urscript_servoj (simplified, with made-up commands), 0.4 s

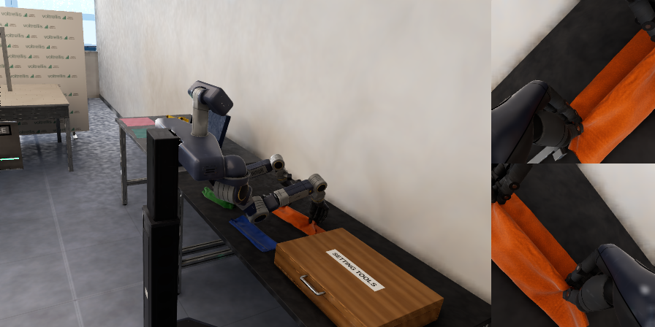R joints -33 54 40 63 -17 -86 -27, 603 -42 907, -21 -3 -98, 87 45 -20, 0, tips 15 38 125, 22 51 126, 5 50 126, -13 47 122, -27 49 109. L joints 19 45 -39 79 24 -89 18, 578 146 907, -20 -3 -98, -98 8 20, 0, tips 17 -41 124, 19 -53 126, 4 -46 125, -13 -47 122, -27 -49 109. Torso joints 597. Base. Camera -475 -1376 1799, 43 83 -35, 90 -43 8
right: servoj([-0.5734, 0.9478, 0.6937, 1.0990, -0.3027, -1.5063, -0.4788])
right: rq_move(255)
right: set_thumb([0.015, 0.038, 0.125])
right: set_index([0.022, 0.051, 0.126])
right: set_middle([0.005, 0.050, 0.126])
right: set_ring([-0.013, 0.047, 0.122])
right: set_little([-0.027, 0.049, 0.109])
left: servoj([0.3395, 0.7899, -0.6800, 1.3823, 0.4111, -1.5573, 0.3177])
left: rq_move(255)
left: set_thumb([0.017, -0.041, 0.124])
left: set_index([0.019, -0.053, 0.126])
left: set_middle([0.004, -0.046, 0.125])
left: set_ring([-0.013, -0.047, 0.122])
left: set_little([-0.027, -0.049, 0.109])
set_torso([0.597])
set_base([0.000, 0.000, 0.0000])

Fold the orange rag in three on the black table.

right: servoj([-0.4276, 1.1253, 0.6596, 0.6859, -0.3669, -1.4476, -0.4078])
right: set_thumb([0.018, 0.061, 0.115])
right: set_index([0.020, 0.036, 0.120])
right: set_middle([0.005, 0.044, 0.123])
left: servoj([0.2537, 0.9356, -0.6249, 1.0679, 0.5092, -1.5430, 0.2624])
left: rq_move(254)
left: set_thumb([0.018, -0.061, 0.116])
left: set_index([0.020, -0.037, 0.120])
left: set_middle([0.005, -0.041, 0.123])
left: set_ring([-0.013, -0.048, 0.122])
